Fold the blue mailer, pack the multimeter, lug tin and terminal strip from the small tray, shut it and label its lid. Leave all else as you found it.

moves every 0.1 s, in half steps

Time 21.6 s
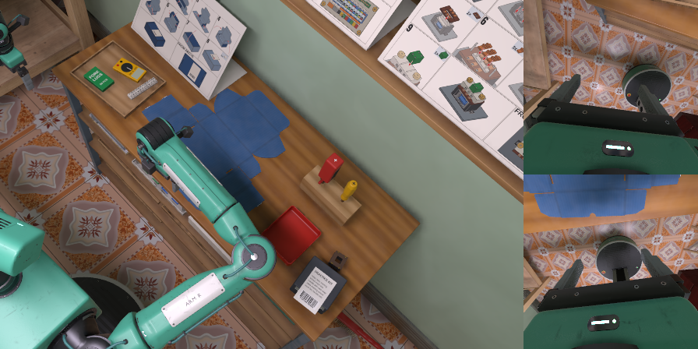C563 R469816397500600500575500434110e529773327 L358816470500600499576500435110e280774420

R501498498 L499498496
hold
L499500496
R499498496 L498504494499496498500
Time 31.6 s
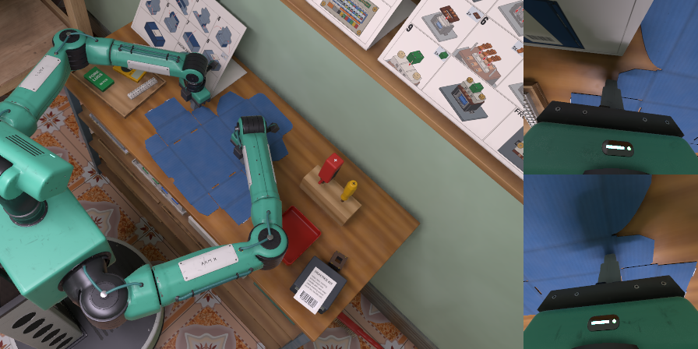C563 R532862435500600501565501424000e540799342 L486864485500600500565500424000e394809493

R523510470 L520496475
R523510470 L518494476
R521510473 L518494476
R513510482 L517498478
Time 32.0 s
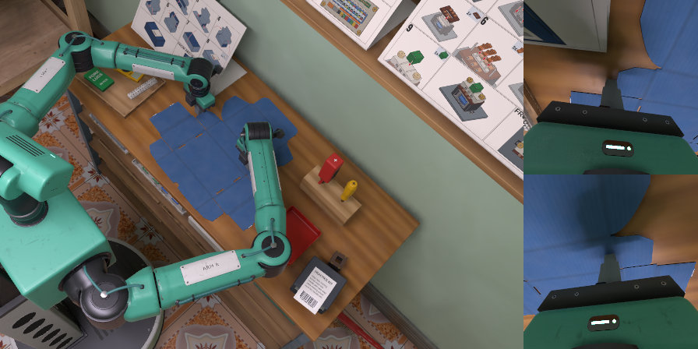C563 R536862430500600501565501424000e542799337 L490864480500600500565500424000e398810492

L517500480
L512484484
R497510497 L512466484
L517454480
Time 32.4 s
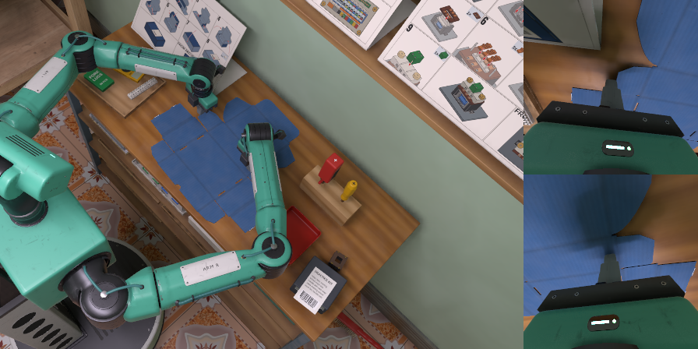C563 R537862429501600500565499424000e542799337 L493860478499600500566501425000e401808491

L523452472e523478493
L531456462e532478489
L537468454e541484484
L543488448
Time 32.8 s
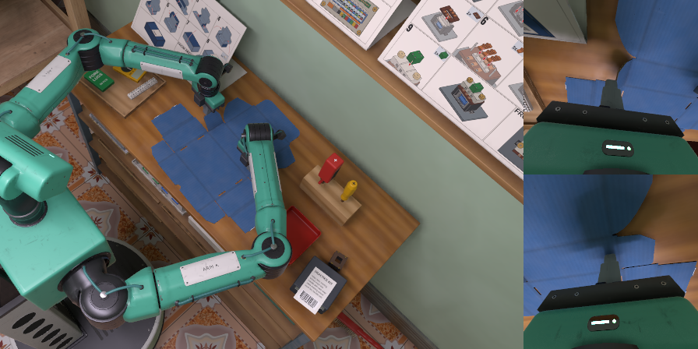C563 R537862429501600500565499424000e542798337 L497851473499600500566501425000e407803489

L545512447
L542538450
L534564459
L522574475
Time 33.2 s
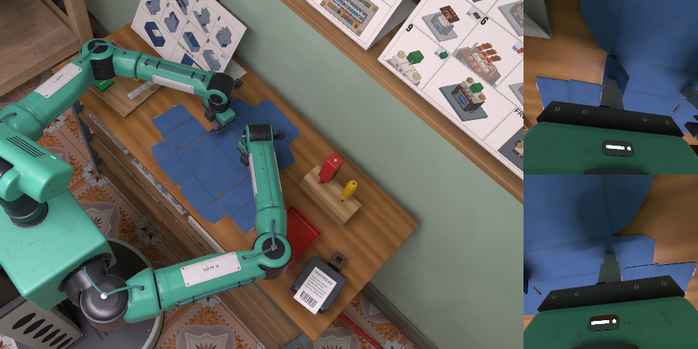C563 R537862429500600500565500424000e542799337 L506856462499600499566500425000e416806484

R499508496 L511556486
R510490485 L501536496
R526474467
R544474450
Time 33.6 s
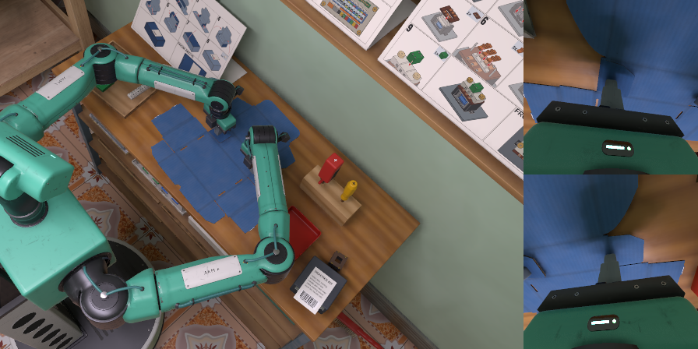C563 R541859424500600500565500424000e543797333 L508863461500600499565499424000e417810483

R550486442
R532496459
R511498486
hold
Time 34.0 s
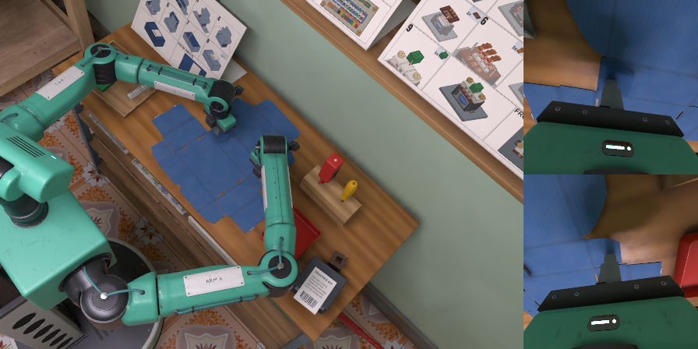C563 R547858417500600500565500424000e545797325 L508863461500600500565500424000e417810483

hold
hold
R499498498
R511500486
R531502464
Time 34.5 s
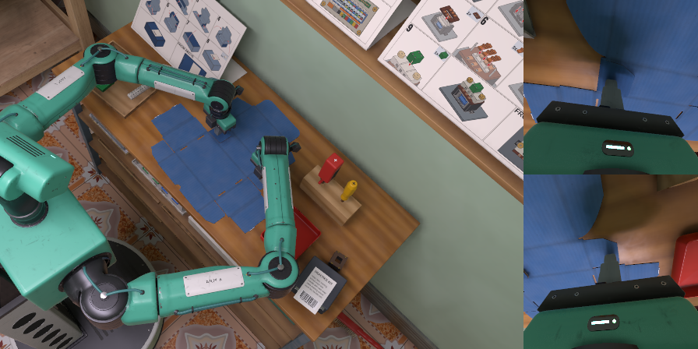C563 R548858415500600500565500424000e545797324 L508863461500600499565499424000e417810483

R537512456
R526528467
R507530488
R497514503
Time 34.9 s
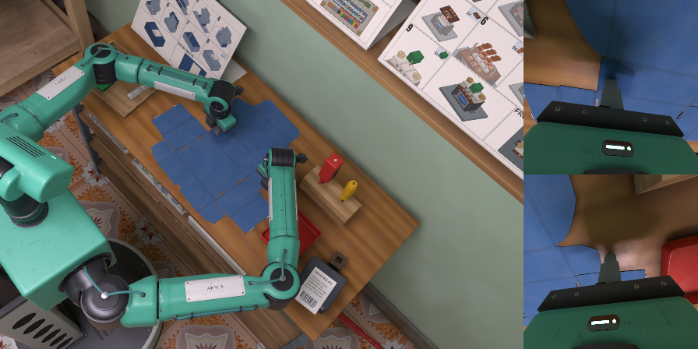C563 R553863410500600500565500424000e546799318 L508863461500600500565500424000e417810483

R489504512
R486504515
R487494514
R489476512
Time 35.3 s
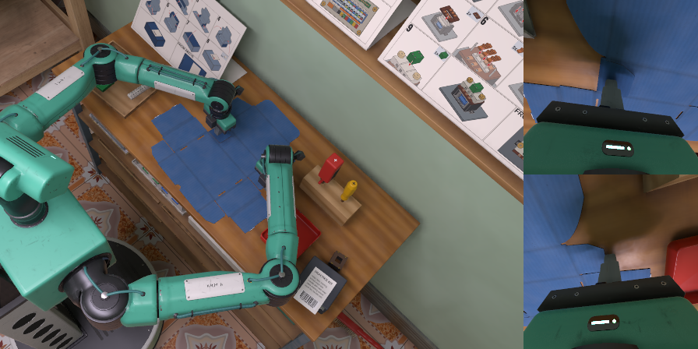C563 R551862412500600499565499424000e546799320 L508863461500600500566500424000e417810483

R489458512e498476513 Le505506496
R481448520
R473452529
R464460540
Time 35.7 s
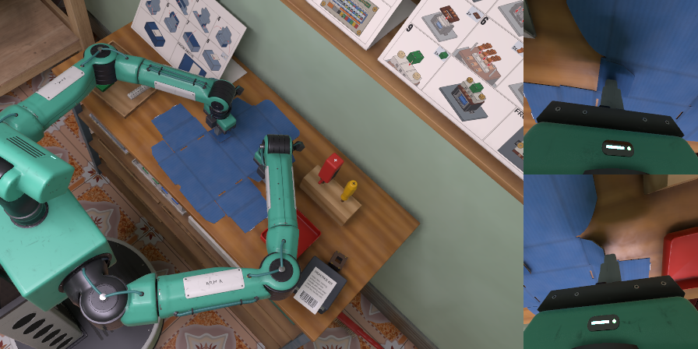C563 R549852415500600499565499424000e546793323 L508863461500600500566500425000e417810483

R458478548
R451498554
R454516551
R458530543
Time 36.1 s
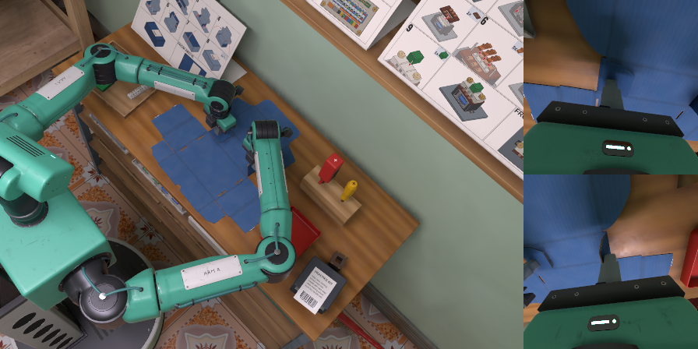C563 R539852426500600500565500424000e543793333 L508863461500600499566499424000e417810483

R470546532
R482558518
R492548507
R498526501
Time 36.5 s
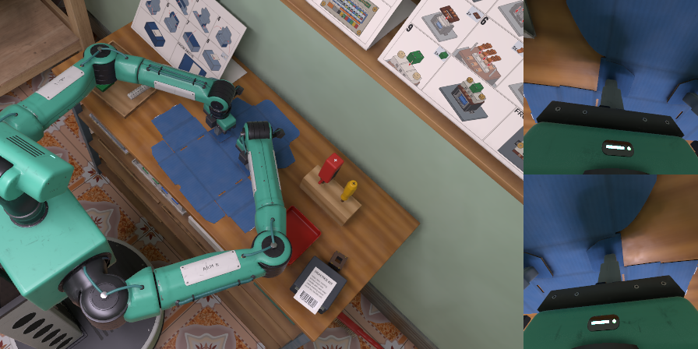C563 R536861430500600500565500424000e541798338 L508863461500600500566499424000e417810483

R503494497 L497492503
R508462491 L492460507e499478504
R519438478 L481436520e486462515
R528434461 L464434533
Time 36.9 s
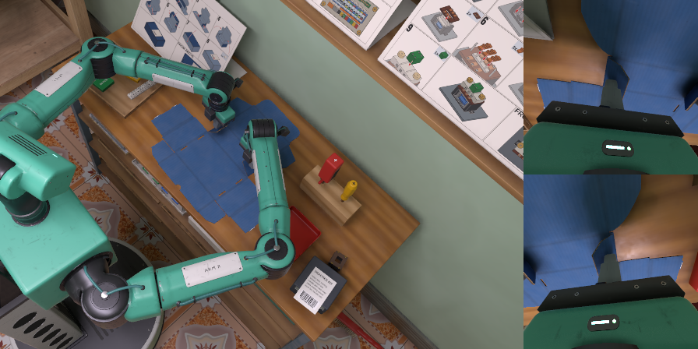C563 R539853427500600500565500424000e542795335 L505854464500600500565500424000e416806485

R527456463 L464456533
R515480481 L482480518
hold
L500500500
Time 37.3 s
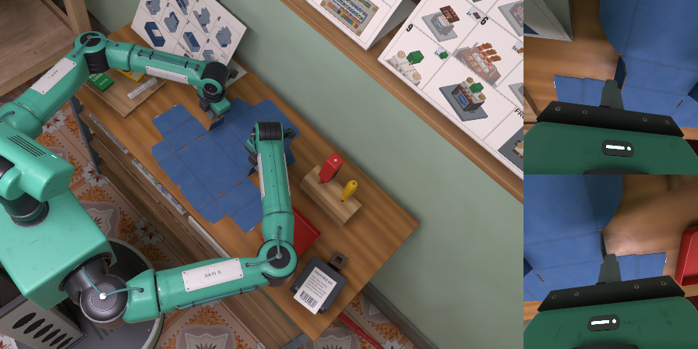C563 R542850423500600500565500424000e544792330 L502851467500600500565500424000e411803487

hold
hold
hold
L498498501
R496500501
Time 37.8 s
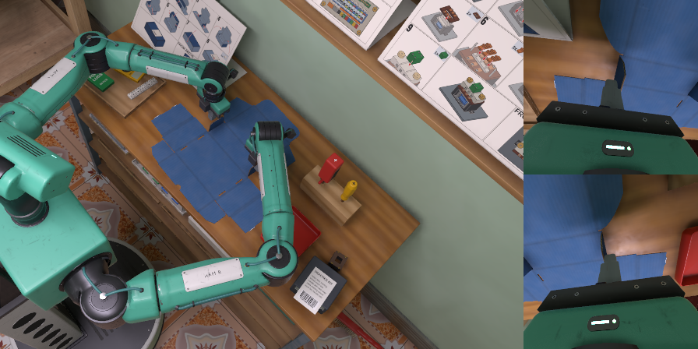C563 R542849423500600500565500424000e544792330 L502850468500600500565500424000e411803487

hold
R498498499 L498498499
hold
hold
hold
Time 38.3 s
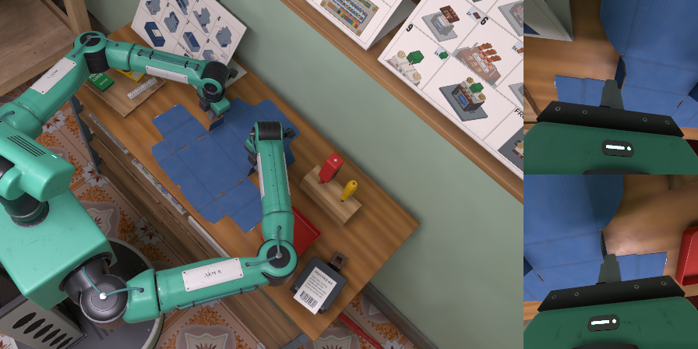C563 R542849423500600500565500424000e544792330 L502850468500600500565500424000e411803487

R475498470 L458498491
R450498444 L418498482
R433498436 L400500473
R425502443e506496465 L403504468
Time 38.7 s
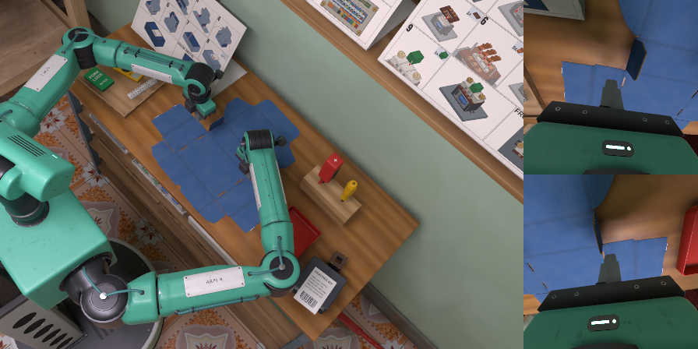C563 R533849414500600500565500424000e546792322 L488850464500600500565500424000e400805492

R419510451 L406510465e433510520
R412512457 L408512462e434506517
R409512460 L407514460e436506515
R411512459499500502500 L409516460
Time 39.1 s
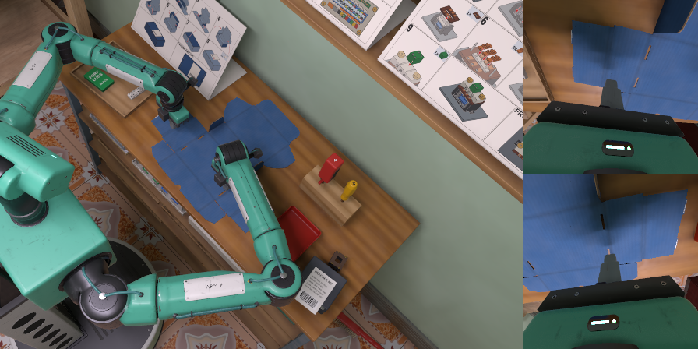C563 R515852405501600500565500424000e546792318 L469853457500600500565500424000e385806496

R422520462 L424522462
R437528468 L442528465
R458526477 L461526474
R475514486 L478514483
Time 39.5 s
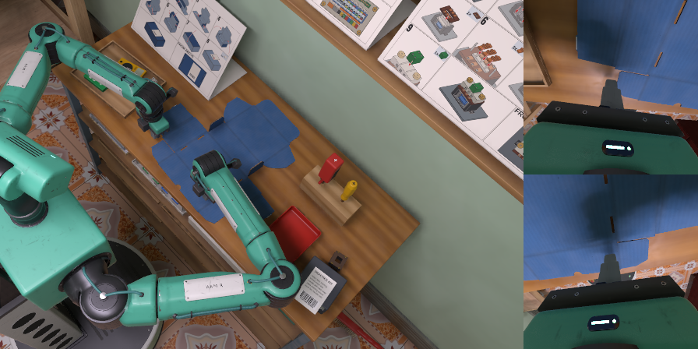C563 R502857399500600500565500424000e546795318 L456858450500600500565500424000e376809497

R490504495
L497500497
hold
hold
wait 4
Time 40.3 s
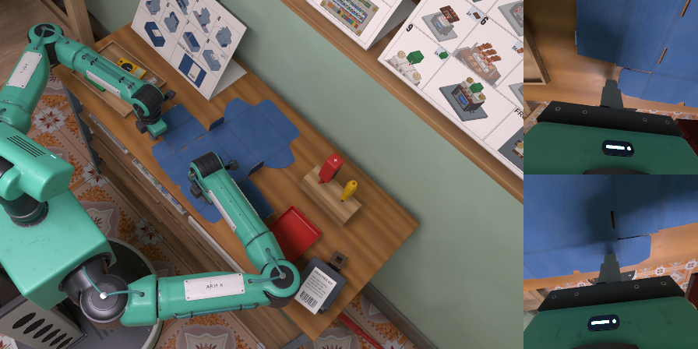C563 R501858398500600500565500424000e546796318 L455859449500600499565500424000e376810497

R500510500 L499510498
R501520502 L500520500
R499526502 L500524500500502500500
R496524501500502500500 L502522499
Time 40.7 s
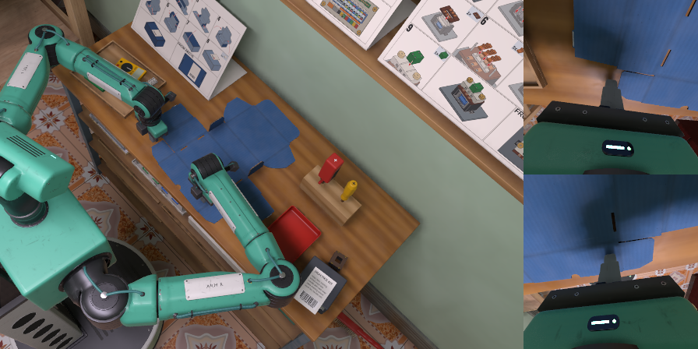C563 R501861399500600500565500424000e546798319 L455862449500600499565500424000e375811497

R498514499 L506514492
L511500486
L511482486
L509464489
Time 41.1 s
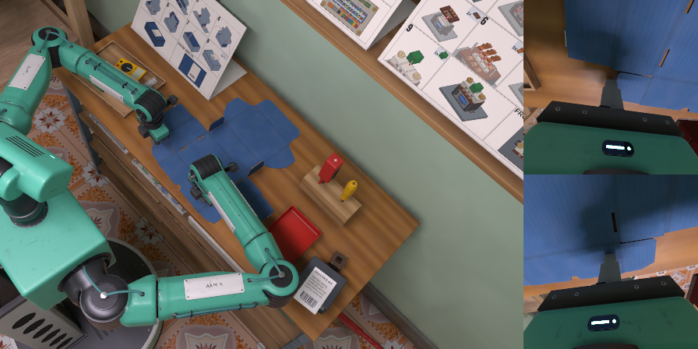C563 R501862399500600500564500424000e546798319 L456863448499600500565500424000e378812496

L513452482
L519450474
L529456464e546478495
L537468456
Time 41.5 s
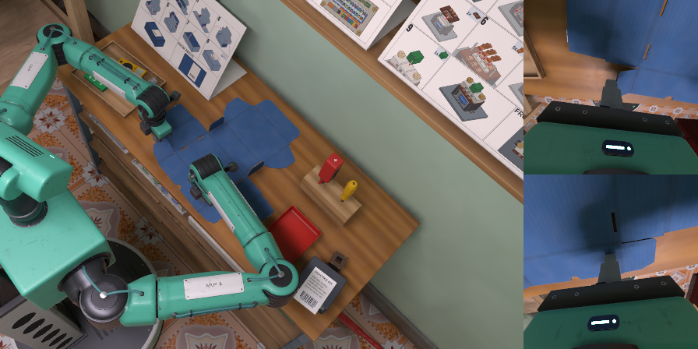C563 R501862399500600500564499423000e546798319 L459854445499600500565501424000e384807496

L543488448
L543506448
R498508499 L538522453
L534538459
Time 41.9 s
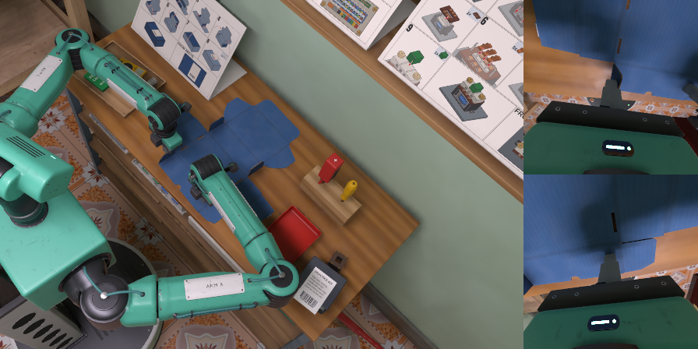C563 R501862399500600500564500423000e546798319 L468852435499600500565500424000e398809492

L521552473
R501504496 L509556487
R512488484 L501536496
R526472467
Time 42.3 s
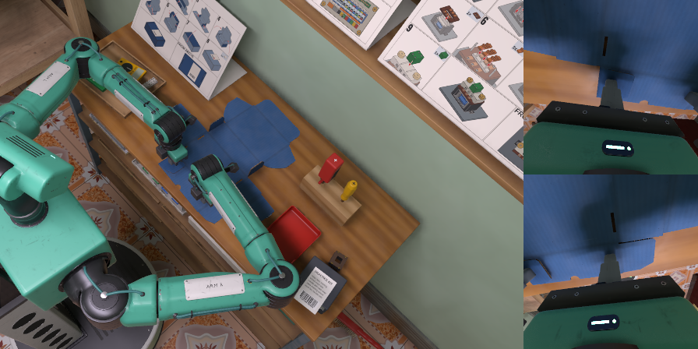C563 R502862398500600500565500424000e546798317 L472862430500600499565500424000e401814490

R543474448
R552486437
R552498437
R548506442e497498426
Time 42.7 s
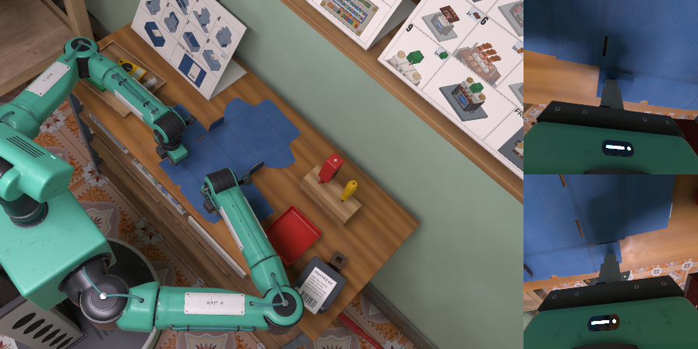C563 R512858386500600500564500424000e547796301 L472862430500600500565500424000e401814490

R534520459e496502451
R517530478
R503524495
R494506508
